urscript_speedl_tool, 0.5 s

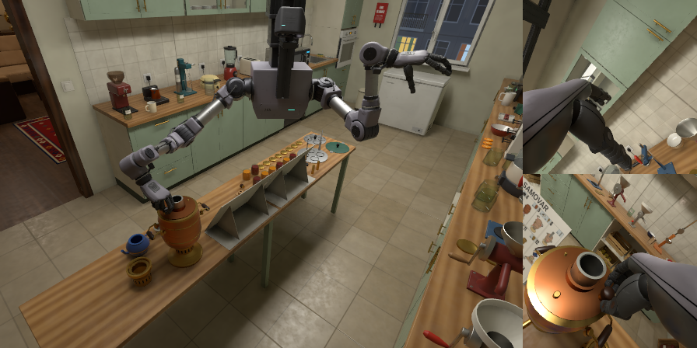R -379 787 898, 0 100 -1, 91 0 -40, 23, tips 15 31 124, 23 72 125, 5 67 125, -11 40 65, -27 37 59. L 587 249 981, 69 69 -21, -56 70 45, 96, tips 15 12 123, 26 -105 124, 5 -106 125, -16 -106 122, -40 -102 103. Base. Camera 1117, 2 55 83, 100 -4 0

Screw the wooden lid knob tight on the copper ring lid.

speedl(in_tool([0.001, 0.001, 0.000, 0.01, 0.00, 0.65]), a=5) # right
rq_move(245) # right
set_thumb([0.003, 0.014, -0.004]) # right
set_index([0.000, -0.010, -0.001]) # right
set_middle([0.000, 0.001, 0.000]) # right
set_ring([0.001, 0.000, -0.009]) # right
set_little([-0.001, 0.000, -0.007]) # right
speedl(in_tool([0.000, 0.000, 0.000, 0.00, 0.00, 0.00]), a=5) # left
rq_move(0) # left
set_thumb([0.000, 0.000, 0.000]) # left
set_index([0.000, 0.000, 0.000]) # left
set_middle([0.000, 0.000, 0.000]) # left
set_ring([0.000, 0.000, 0.000]) # left
set_little([0.000, 0.000, 0.000]) # left
set_base([0.000, 0.000, 0.000])
